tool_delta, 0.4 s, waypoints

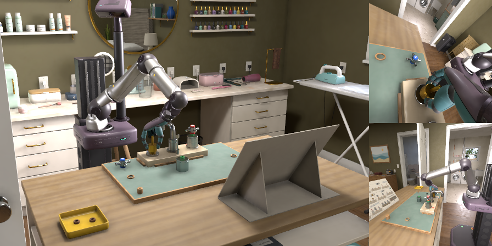R -136 585 1636, 0 100 -1, -98 0 19, 29, tips 11 25 124, 25 68 125, 6 70 125, -10 43 56, -22 42 51. Base. Camera 674, 0 28 96, 100 -1 0

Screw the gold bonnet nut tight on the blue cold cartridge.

R499500500500499501499t500499500i500501500m500501500r500500500l501499500 B500500500
